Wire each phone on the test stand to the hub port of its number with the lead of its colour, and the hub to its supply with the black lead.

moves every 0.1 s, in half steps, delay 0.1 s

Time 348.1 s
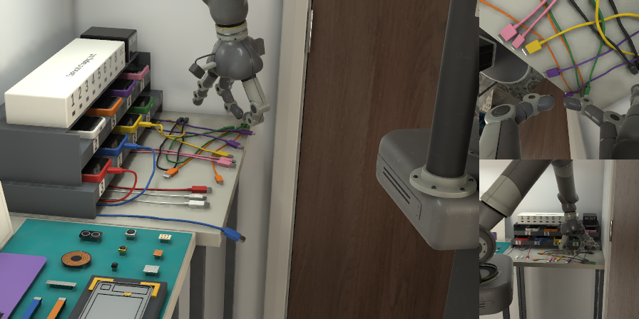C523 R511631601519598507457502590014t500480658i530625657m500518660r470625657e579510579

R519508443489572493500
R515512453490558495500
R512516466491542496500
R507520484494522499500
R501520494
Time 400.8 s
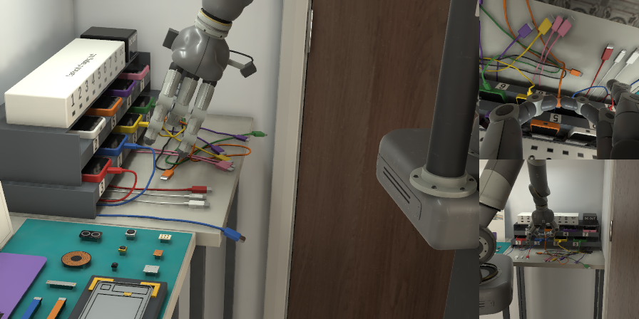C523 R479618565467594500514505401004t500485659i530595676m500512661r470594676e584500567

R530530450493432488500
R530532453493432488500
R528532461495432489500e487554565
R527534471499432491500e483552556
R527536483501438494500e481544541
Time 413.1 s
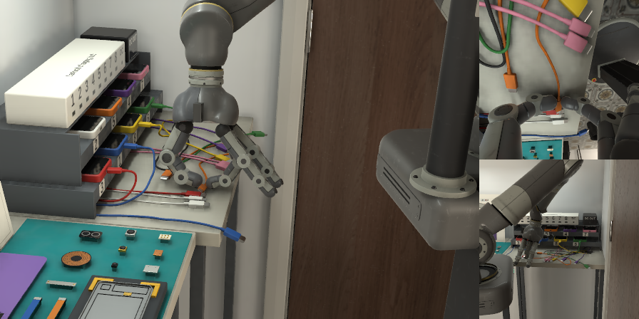C523 R493641547502598479599495484006t500484657i530621660m500513660r470620661e573524591

Ri500497502
Rr500497502
Ri500501499
Rr500499501
Rr500501499
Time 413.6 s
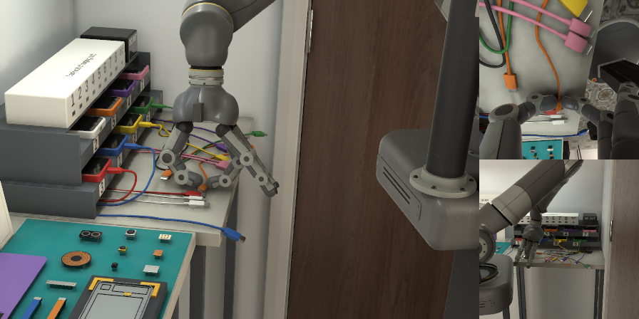C523 R493641547502598479599495484005t500485658i530615665m500513660r470618662e573524591

R501500506i500506495r500502499
R502500511r500502499
R504500514i500504496r500502499
R503500512r500502498
hold
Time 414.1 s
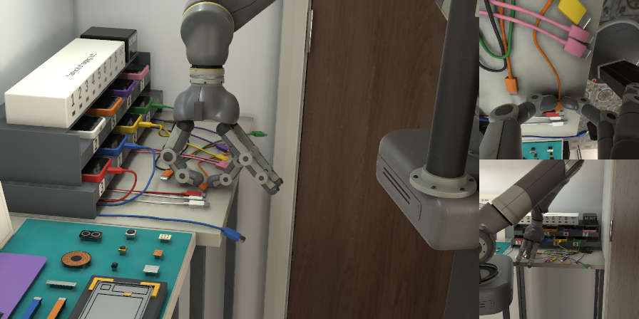C523 R494641549502598479599495484005t500485658i530620661m500513660r470621660e574524592

R501500502i500504496
Rt500499500
hold
hold
hold
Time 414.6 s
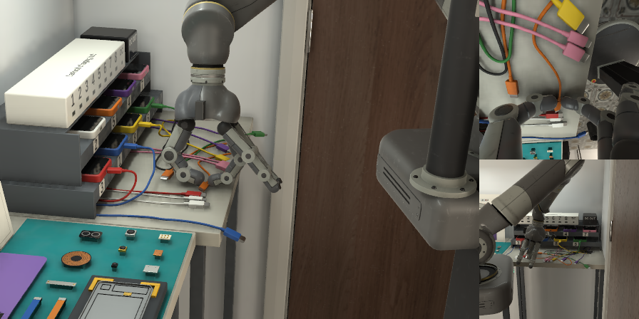C523 R494641549502598479599495484006t500484658i530617663m500513660r470623659e574524592

Ri500508493
Rm500501500
Rt500499500i500508493m500502500r500501499
Ri500505496r500502498
R500498500
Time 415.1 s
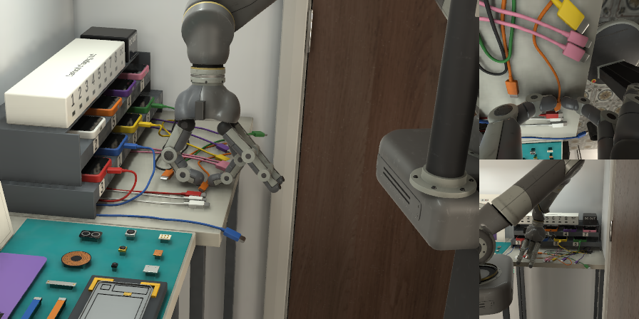C523 R494641549502598479599495484007t500484658i530624658m500514660r470623658e574524592

Ri500500499
R500496500
R500496500
R500496500i500501500
hold
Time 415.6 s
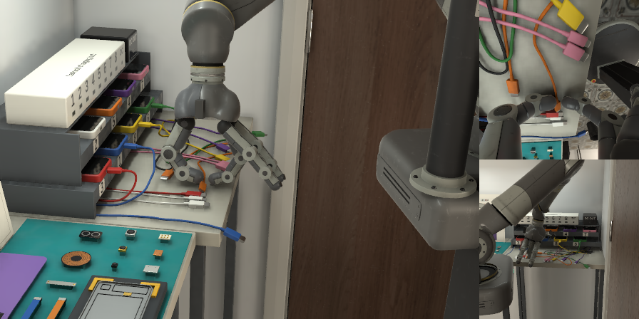C523 R494640549502598479599495484008t500483658i530624657m500515660r470625657e575524592

hold
hold
hold
hold
hold
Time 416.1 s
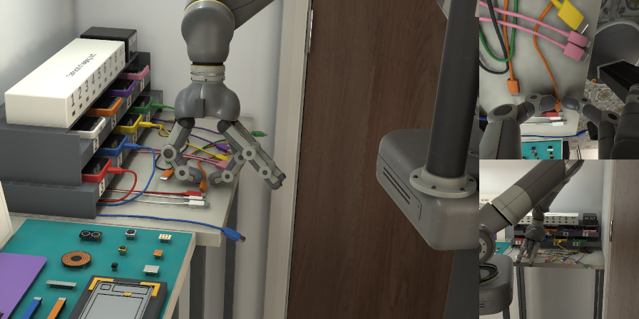C523 R494640549502598479599495484008t500483658i530624657m500515660r470625657e575524592

R501494502
R502488499
R501482487
R499480479
R498486485
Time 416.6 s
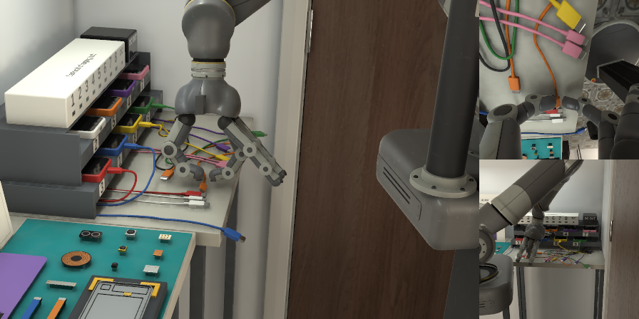C523 R494637548502598479599495484008t500483658i530624658m500515660r470625657e575522590

R500492496
hold
R502498499
hold
R500500500
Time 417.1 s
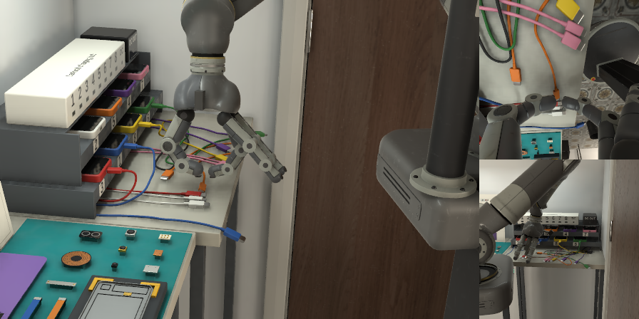C523 R494636546502598479599495484008t500483658i530624658m500515660r470625657e575521590

hold
hold
Rm500499500
Rt500502499i500499500m500496498r500498502
Rt500501500i500501499m500499500r500500501
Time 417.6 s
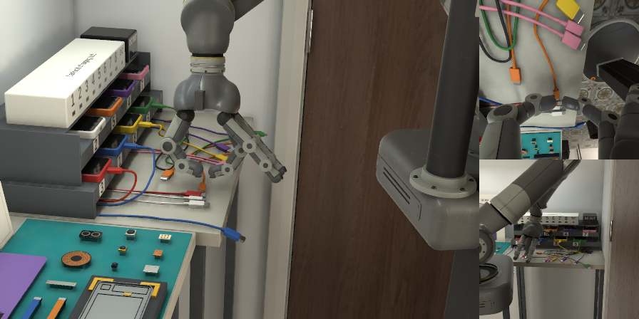C523 R494636546502598479599495484008t500483658i530624658m500514660r470625657e575521590

Rt500503499i500499500m500496498r500498502
Rt500505497i500498502m500493496r500493506
Rt500501500i500503497m500499500r500499500
Rt500502499i500502498m500497499r500501499
Rt500499502i500505496m500504503r500509492
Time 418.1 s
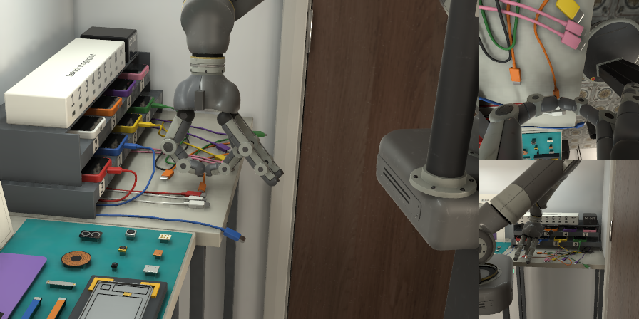C523 R494636546502598479599495484000t500486656i530620662m500509658r470618663e575521590

Ri500505496m500503502r500507494
Rr500505496
Rr500503497
Ri500502498
Rr500501499
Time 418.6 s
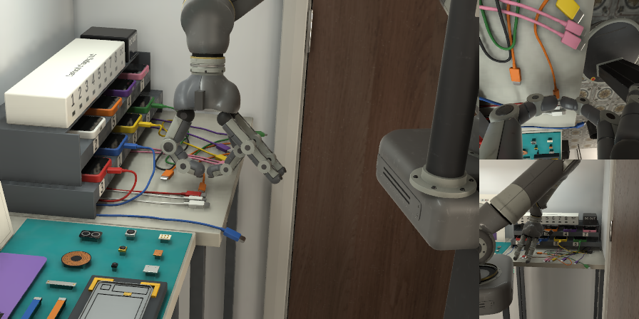C523 R494636546502598479599495484003t500486658i530624658m500512660r470624658e575521590

R501502502
R500508504
R500514507
R499514506
R498512501
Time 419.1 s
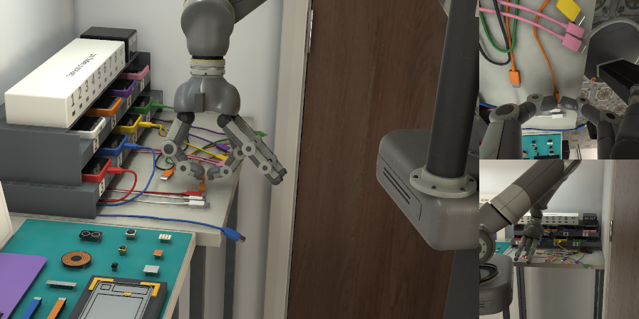C523 R494638548502598479599495484004t500485658i530625657m500512660r470625657e575523591

R497510499
R497510499
R498508501
R498506501
R498506501
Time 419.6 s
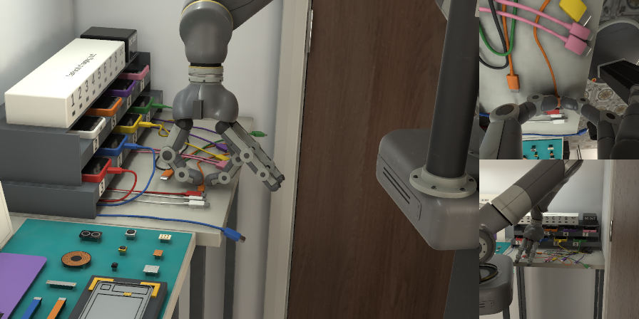C523 R493640548502598479599495484003t500486657i530625657m500512660r470625657e573524591

R500506500
hold
Rt500498502
hold
Rt500497503
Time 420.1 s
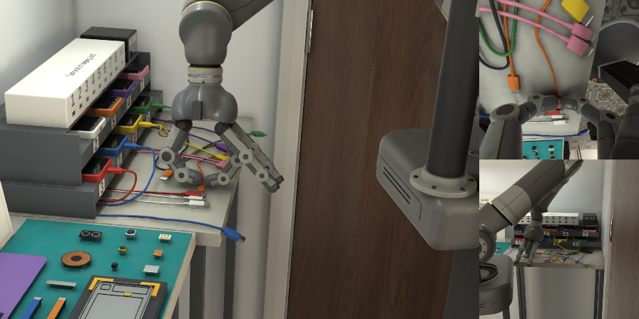C523 R493641548501598479599495484002t500487656i530625657m500512660r470625657e573524591

hold
hold
R497504502
R492504503t500496503
R486502504t500496504
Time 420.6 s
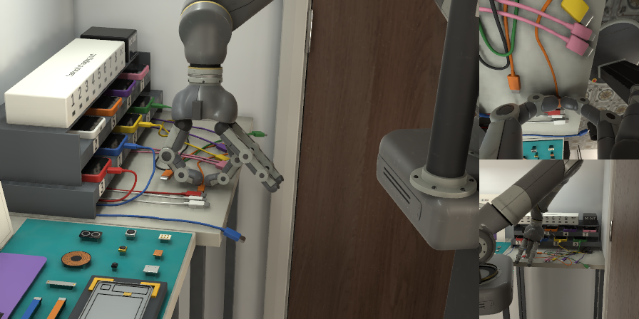C523 R493640548502598479599495484002t500487657i530625657m500513660r470625657e573525591

R482502504
R482504504t500496504m500498500
R482504504
R484504505
R488500503t500498501
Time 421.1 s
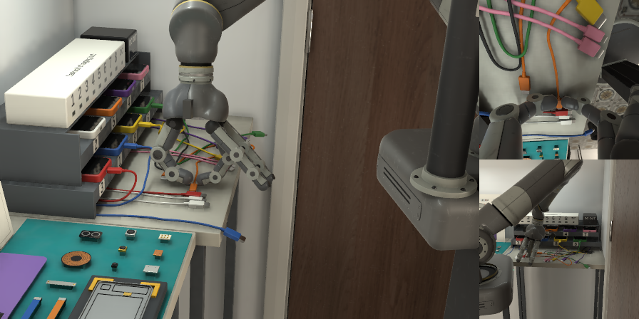C523 R488641549502598479599495484005t500484660i530625657m500513661r470625657e569527591

R493500504
Rt500499500
Rt500500499
hold
Rt500500499
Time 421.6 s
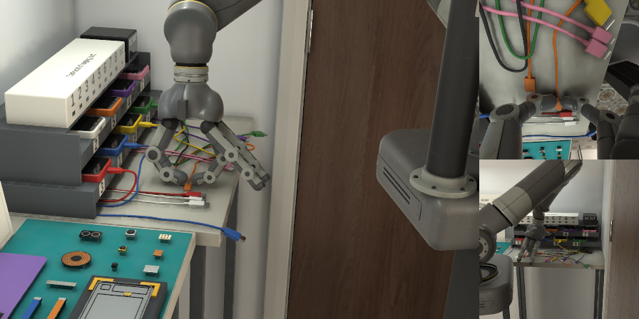C523 R487641549502598479599495484005t500484660i530625657m500512660r470625657e569527591

Rt500500499
Rt500501498m500500499
hold
hold
Rt500501499
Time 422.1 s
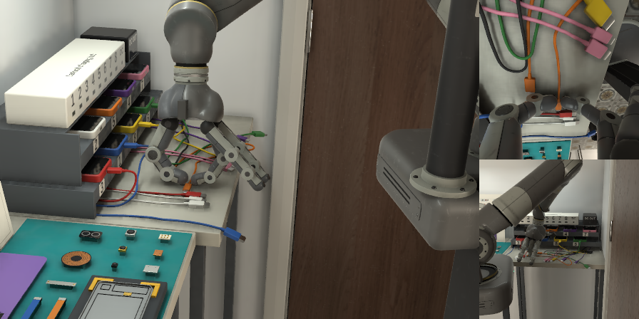C523 R487641549502598479599495484005t500485658i530625657m500513660r470625657e569527591

hold
hold
hold
Rt500499499m500501499
Rt500498499
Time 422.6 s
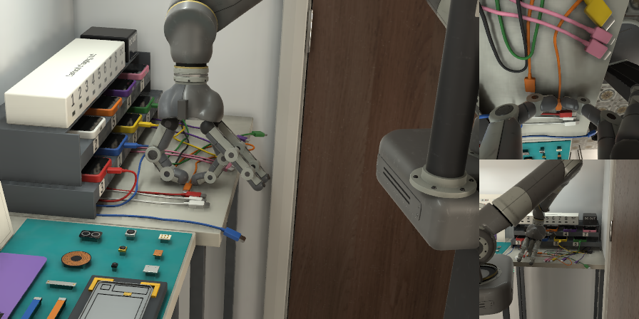C523 R487641549502598479599495484005t500485658i530625657m500513660r470625657e569527591

hold
Rt500498500m500501500
R499500498m500501501e501506506
R498500497t500498501
R499502494
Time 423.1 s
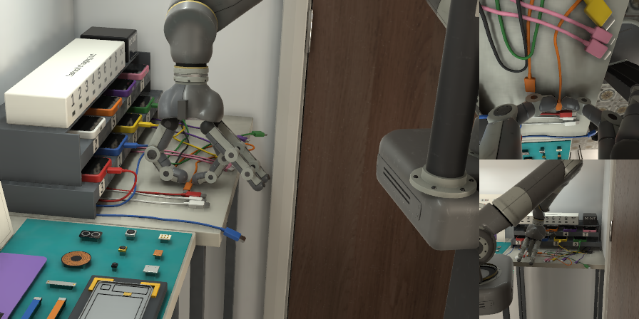C523 R487641549502598479599495484008t500484657i530625657m500514660r470625657e569528591

hold
hold
hold
hold
hold
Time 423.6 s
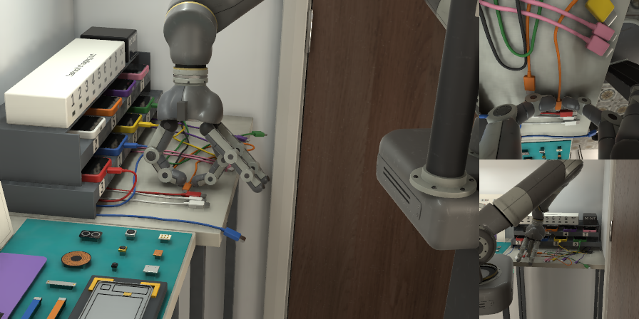C523 R487641548502598479599495484009t500483658i530625657m500515660r470625657e569528591

hold
R501500497500500504500
R500500496500500507500t500500501
hold
hold
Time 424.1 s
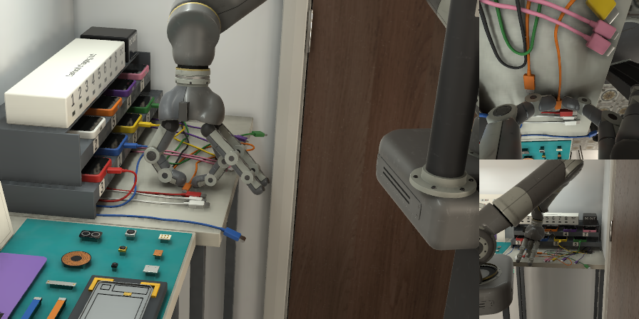C523 R487641548498598479599498484009t500482658i530625657m500515660r470625657e570527592

R502500499
hold
hold
Rt500501500
Rt500501499
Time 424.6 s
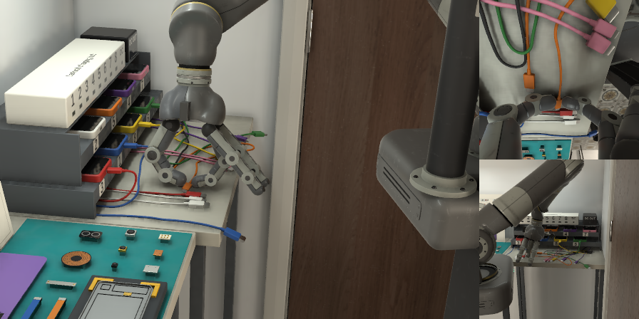C523 R487641548498598479599498484009t500483659i530625657m500515660r470625657e570527592

hold
Rt500505499m500495500
R500502500t500505500
Rt500501500m500498499
R501504502t500504498i500497503m500494497r500497503
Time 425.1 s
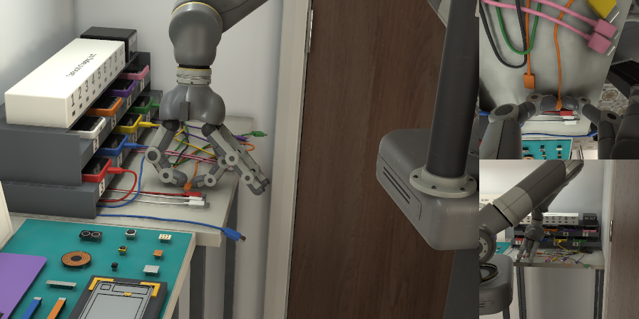C523 R487641548498598479599498484006t500484659i530625657m500514661r470625657e570527592

Rt500504497i500495504r500495504
Ri500495504
hold
Ri500497503r500497502
R500500500
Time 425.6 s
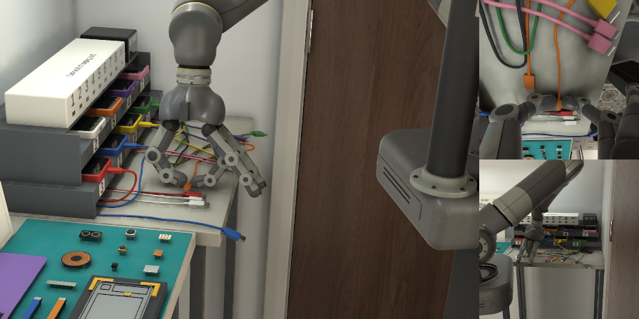C523 R487641548498598479599498484006t500485658i530620661m500514660r470619661e570527592

R500494500
R500488500500502500500i500501499r500498501
R500482500501502497500
R500478496500504496500t500503498i500501499m500493496r500498502
R499474487500506496500t500503498i500500499m500492496r500497502
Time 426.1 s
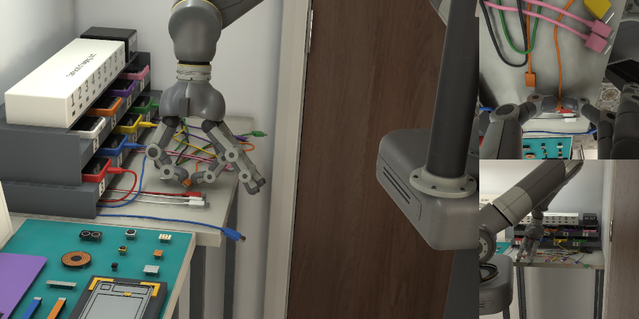C523 R487638548499598479598497482003t500486657i530617663m500513660r470616663e570525590

R498476485501506497500t500504498i500499501r500495504
Ri500498502m500491495r500492505
Rt500505498i500498501m500490495r500493505
R500500500i500497502m500490494r500492505
Rt500506497i500495503m500489493r500492505
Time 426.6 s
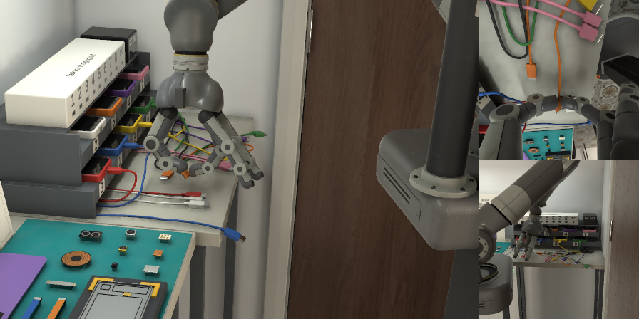C523 R486635546500598479598495479002t500487657i530612667m500512660r470608669e570524589

Ri500493505r500492505
Ri500493505r500491504
hold
Ri500499500r500495502
Ri500502498
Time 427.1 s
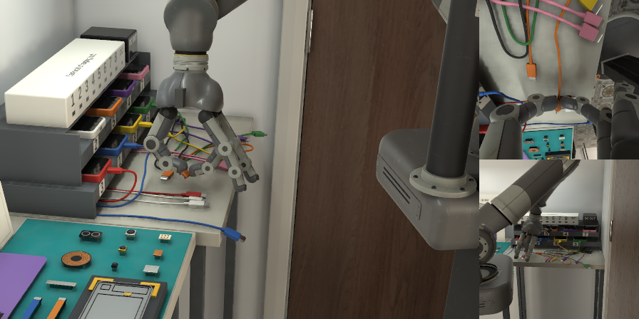C523 R486635545500598479598495479002t500487657i530605672m500512660r470596675e570524589

hold
hold
hold
R500506504500498500500
R500512507500496500500
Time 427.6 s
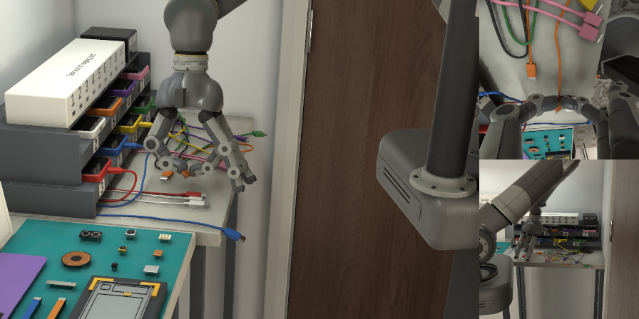C523 R486635545500598479598495479002t500487657i530602674m500512660r470595676e570524589

R499514510498496501500
R497516511498496501500
R499516510500496500500
R500516507502496499500
R500514504
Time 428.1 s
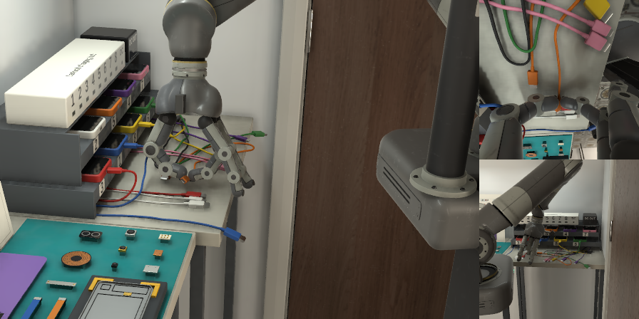C523 R486639548501598479598495483002t500487657i530602674m500512660r470595676e569527591

R501512502
hold
hold
R500500500
hold
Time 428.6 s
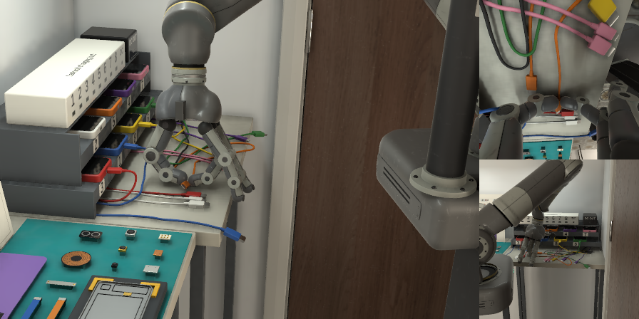C523 R486641548502598479599495484002t500487657i530602674m500512660r470595676e568528591

hold
hold
Ri500506497m500489494
Rt500504498i500510494m500491495r500503499
Rt500501499i500515490m500496497r500514492
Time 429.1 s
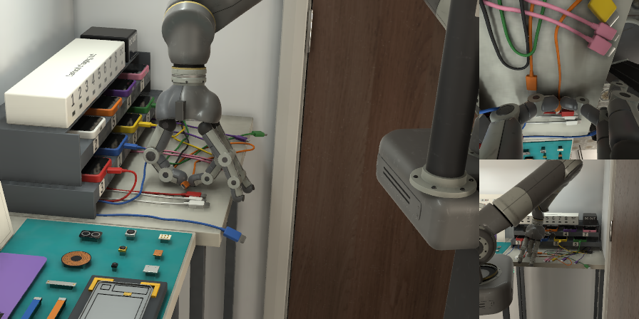C523 R486641548501598479599495484001t500487657i530604673m500512660r470595676e568528591

Rt500497500i500510493m500502499r500526484
Rt500496501i500513489m500504500r500524485
Rt500495501r500517487
Rt500496501i500509492
Rt500496501i500509492r500503497
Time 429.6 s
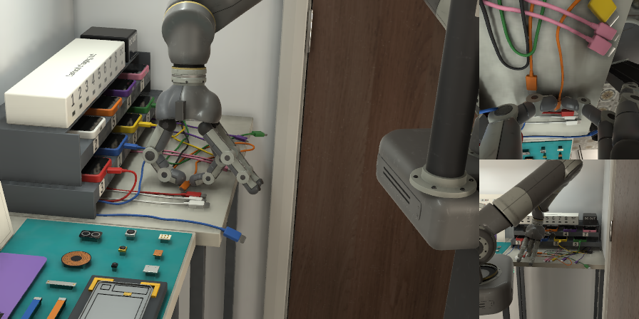C523 R486641548502598479599495484008t500483657i530618663m500515660r470621660e568528591

Rr500505496
R499498498i500505496
R497496495i500503497
Rt500500501i500501499r500501499
hold
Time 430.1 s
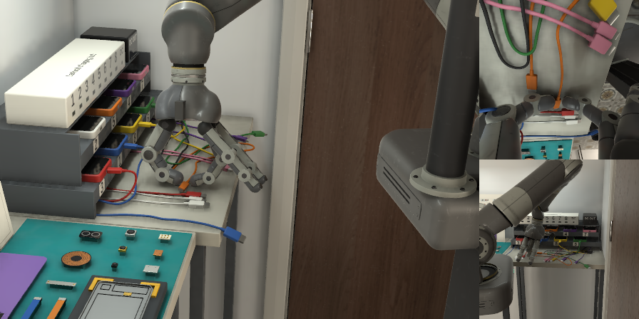C523 R486641548501598479599495484011t500481658i530624657m500515660r470625657e568528591

Rt500501500
hold
Rt500501499
Rt500501499
hold
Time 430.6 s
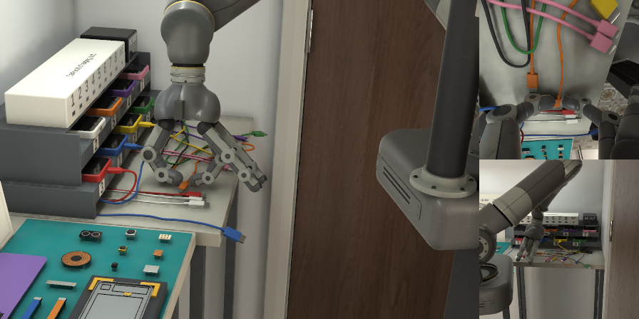C523 R486641548501598479599495484011t500481658i530625657m500515660r470624657e568528591

hold
Rt500501500
hold
hold
hold
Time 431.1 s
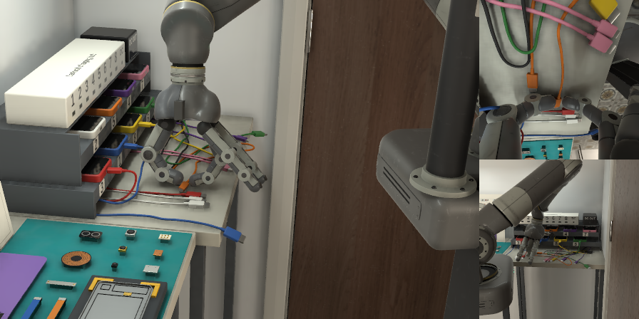C523 R486641548501598479599495484010t500482658i530625657m500515660r470624657e568528591

hold
hold
hold
Rt500505500m500495500
hold
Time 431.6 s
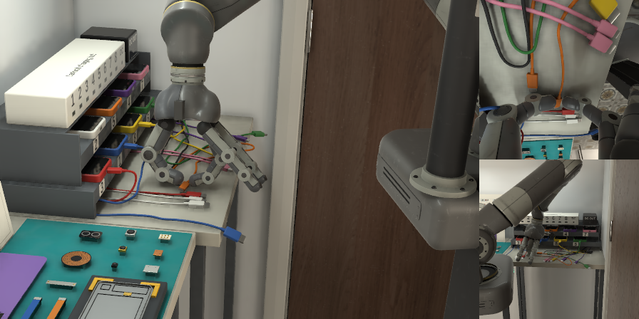C523 R486641548501598479599495484009t500483658i530625657m500515660r470624657e568528591

Rm500495500
Rt500502499m500496498
Rt500508495i500496503m500487492r500496503
Rt500513491i500493506m500479486r500493506
Rt500515490i500493506m500476484r500493506
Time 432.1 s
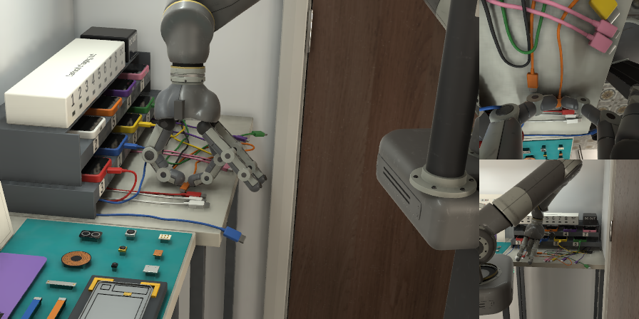C523 R486641548502598479599495484005t500485659i530622659m500513661r470622659e568528591

Ri500492506r500492506
Ri500492506m500476484r500492506
Rt500516489i500492506m500476484r500492506
Ri500492505r500492505
Ri500492505r500492505
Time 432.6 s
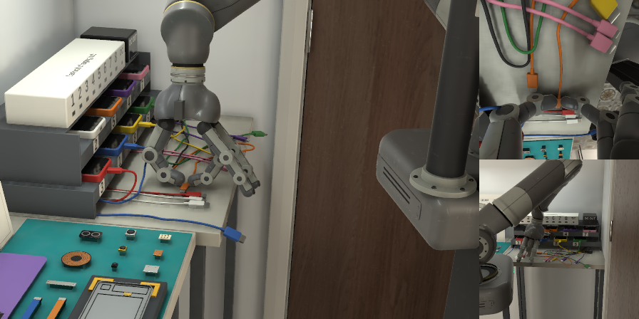C523 R486641548502598479599495484005t500485659i530611668m500513661r470611668e568528591

R500502500i500492505r500493504
R500504500i500492504r500492504
R500506500
Ri500496502r500494503
R500508500i500495502r500494502
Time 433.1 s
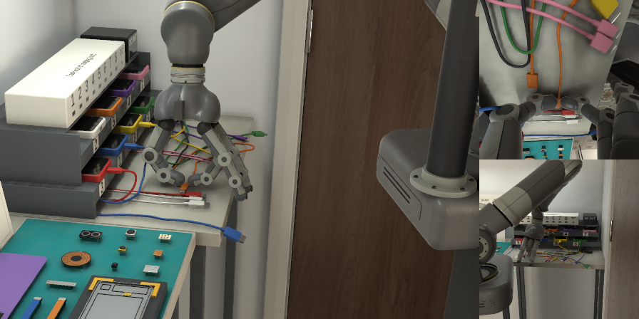C523 R486641548501598479599495484004t500485659i530599674m500512660r470600674e568528591

hold
hold
hold
hold
R501504502t500515490i500502499m500477486r500503499
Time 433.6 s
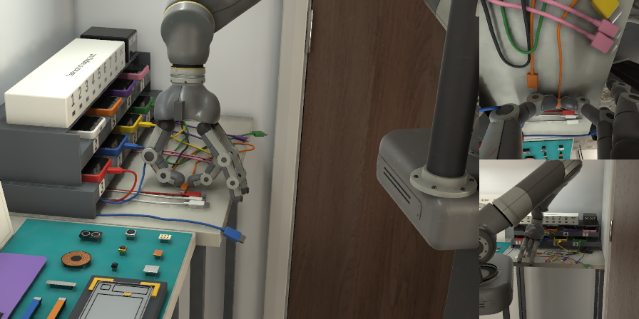C523 R485641548501598479599495484004t500485659i530595676m500513660r470594676e568528591

Rt500509494i500513494m500486492r500513494
R500502500t500502497i500523487m500497498r500519490
Rt500498499i500522486m500502500r500522486
R500500500i500518486r500518487
R501498502t500498499m500503500r500513490
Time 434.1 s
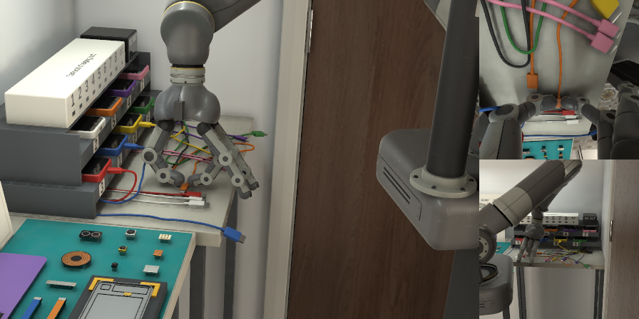C523 R485641548502598479599495484005t500484658i530617664m500513660r470615665e568528591

R502498503i500508493
R501498506i500505496m500501500
Ri500504496
Ri500501499
Ri500501499m500499500
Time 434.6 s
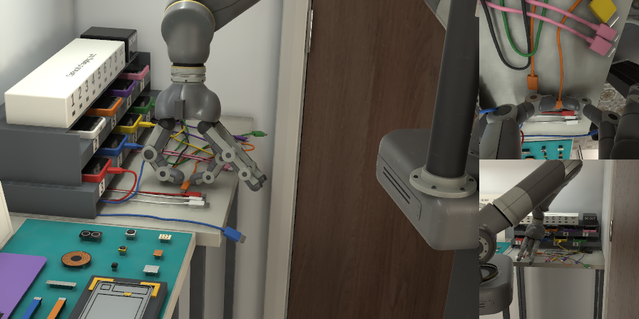C523 R486641549502598479599495484009t500483657i530624657m500515660r470625657e568528591

hold
hold
Rt500500501
hold
hold
